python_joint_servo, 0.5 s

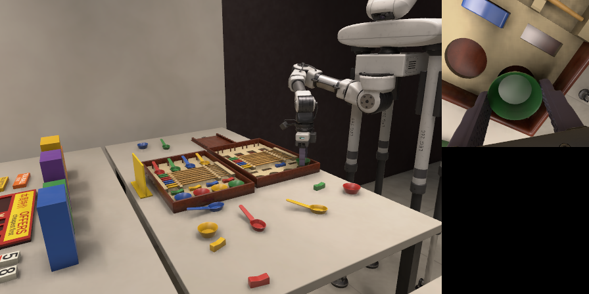R joints 88 105 -94 139 -83 77 107, 538 -98 48, 0 0 -100, -83 -56 0, 55. Torso joints 581. Base. Camera 1484 722 492, -53 -79 -30, -82 57 -4
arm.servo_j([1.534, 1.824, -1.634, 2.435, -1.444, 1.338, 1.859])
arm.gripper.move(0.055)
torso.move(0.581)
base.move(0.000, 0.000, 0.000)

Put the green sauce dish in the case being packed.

arm.servo_j([1.522, 1.807, -1.687, 2.436, -1.497, 1.317, 1.872])
arm.gripper.move(0.070)
